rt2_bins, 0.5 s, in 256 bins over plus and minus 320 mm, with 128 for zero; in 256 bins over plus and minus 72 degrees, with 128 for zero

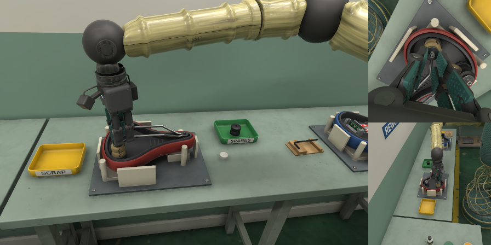R 610 363 126, 0 -6 -100, 97 23 -1, 18. Camera 87 383 511, 78 -27 -56, -30 -95 5

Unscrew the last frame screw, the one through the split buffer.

0 123 130 128 127 127 30 214
